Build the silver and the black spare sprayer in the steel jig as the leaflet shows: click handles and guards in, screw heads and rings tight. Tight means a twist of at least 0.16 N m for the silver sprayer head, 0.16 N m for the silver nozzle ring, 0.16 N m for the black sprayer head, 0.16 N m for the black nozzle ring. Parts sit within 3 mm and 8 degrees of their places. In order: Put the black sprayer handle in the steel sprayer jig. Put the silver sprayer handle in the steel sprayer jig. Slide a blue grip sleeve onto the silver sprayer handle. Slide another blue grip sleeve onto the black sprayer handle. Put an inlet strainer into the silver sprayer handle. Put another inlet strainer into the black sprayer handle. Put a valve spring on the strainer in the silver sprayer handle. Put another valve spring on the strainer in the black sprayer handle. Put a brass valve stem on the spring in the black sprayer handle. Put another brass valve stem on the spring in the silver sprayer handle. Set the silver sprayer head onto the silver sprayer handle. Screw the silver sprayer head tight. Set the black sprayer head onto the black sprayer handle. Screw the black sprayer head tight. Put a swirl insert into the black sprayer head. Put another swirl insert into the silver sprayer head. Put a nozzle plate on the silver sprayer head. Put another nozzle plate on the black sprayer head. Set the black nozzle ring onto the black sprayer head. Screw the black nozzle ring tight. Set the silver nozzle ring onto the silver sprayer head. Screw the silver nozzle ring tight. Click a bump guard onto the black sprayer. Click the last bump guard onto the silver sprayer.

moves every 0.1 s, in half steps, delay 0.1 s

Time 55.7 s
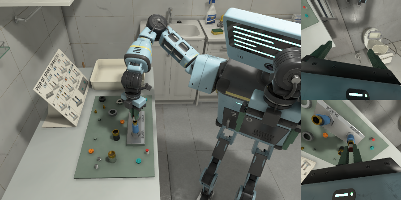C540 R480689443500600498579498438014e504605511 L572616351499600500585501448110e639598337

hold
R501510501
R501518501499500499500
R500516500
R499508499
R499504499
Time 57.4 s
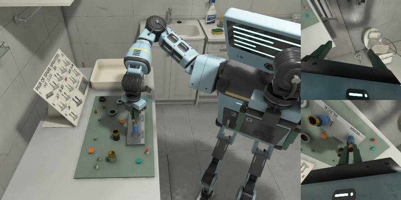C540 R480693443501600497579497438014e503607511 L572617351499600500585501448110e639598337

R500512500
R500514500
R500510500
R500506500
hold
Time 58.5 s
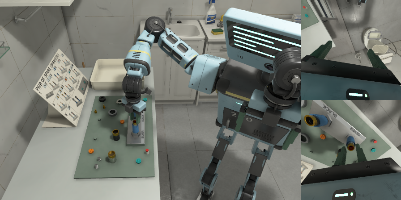C540 R480695443501600497579497438035e502608511 L572616351499600500585501448110e639598337

hold
hold
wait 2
R500492497
R503486492
R512484478
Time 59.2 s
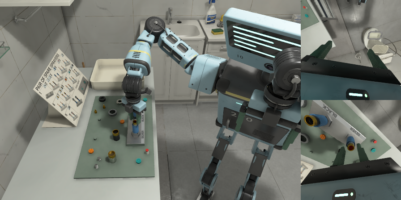C540 R480695443501600497579497438036e502608511 L572616351499600500585501448110e639598337

R523490460
R532504441
R540520428
R537532434500498500500
R528534447
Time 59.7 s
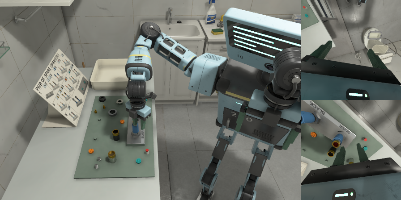C540 R487694431501600498579498438036e494614505 L572616351499600500585501448110e639598337

R520528463
R514522474499500501500
R509520481
R509520483
R508524485
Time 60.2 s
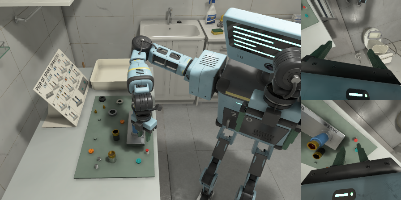C540 R492701421501600498579498439036e486625496 L572616351499600500585501448110e639598337

R508528485
R508538485501498501500
R506544486
R503538492
R503526497
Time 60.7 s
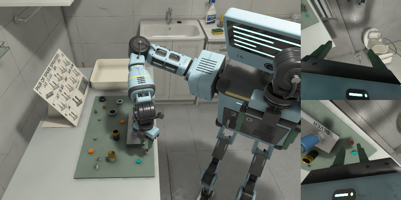C540 R494709418500600498580499439036e484621486 L572616351499600500585500448110e639598337

R501512499
hold
R500500500
hold
hold
hold
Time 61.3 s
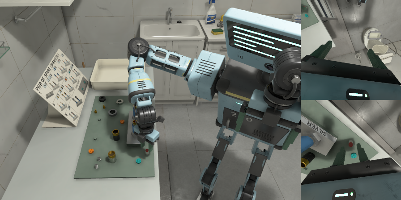C540 R494714417500600498580499439036e483622484 L572616351499600500585501448110e639598337

R503514503500498500500
R504530504
R503532503501498499500
R500524500
R500514500
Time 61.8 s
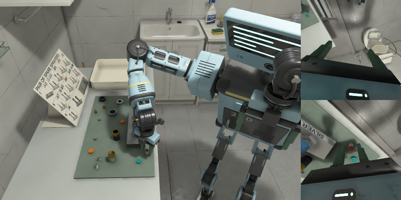C540 R495719417501600499580498440036e482623482 L572617351499600500585501448110e639598337

hold
hold
R500500500500500500475
hold
hold
hold
